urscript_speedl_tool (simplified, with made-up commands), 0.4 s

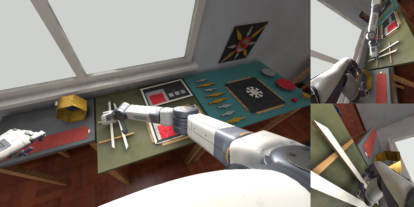R -283 714 419, -14 88 45, -96 0 -29, 4, tips 18 32 106, 18 59 108, 7 43 68, -10 41 61, -22 40 56. L -457 483 186, -12 91 41, -63 25 -74, 15, tips 17 -26 106, 17 -68 107, 7 -43 74, -9 -40 66, -21 -39 59. Base. Camera 726, 0 78 62, 100 0 0

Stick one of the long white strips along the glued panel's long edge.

right: speedl(in_tool([-0.022, -0.071, -0.119, 0.12, 0.02, 0.22]), a=5)
right: rq_move(250)
right: set_thumb([0.000, 0.000, 0.000])
right: set_index([0.000, 0.000, 0.000])
right: set_middle([0.000, 0.000, 0.000])
right: set_ring([0.000, 0.000, 0.000])
right: set_little([0.000, 0.000, 0.000])
left: speedl(in_tool([0.000, 0.000, 0.000, 0.00, 0.00, 0.00]), a=5)
left: rq_move(215)
left: set_thumb([0.000, 0.000, 0.000])
left: set_index([0.000, 0.000, 0.000])
left: set_middle([0.000, 0.000, 0.000])
left: set_ring([0.000, 0.000, 0.000])
left: set_little([0.000, 0.000, 0.000])
set_base([0.000, 0.000, 0.000])
